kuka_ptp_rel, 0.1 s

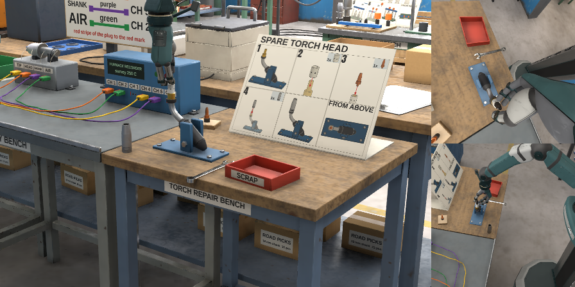R joints 24 55 85 40 144, 606 -230 198, 59 13 -80, -78 -18 -60, 21, tips 15 28 124, 24 64 125, 6 65 125. Torso joints 835. Base. Camera -988 -1070 582, 87 39 -30, 41 -91 1

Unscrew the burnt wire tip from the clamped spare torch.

PTP_REL {A1 -0.37, A2 -0.07, A3 0.08, A4 -0.14, A5 6.65}
GRIP(13.7)
SET_thumb({thumb_x 0.1, thumb_y 1.7, thumb_z 0.0})
SET_index({index_x 0.0, index_y -1.9, index_z 0.0})
SET_middle({middle_x 0.0, middle_y -2.3, middle_z 0.1})
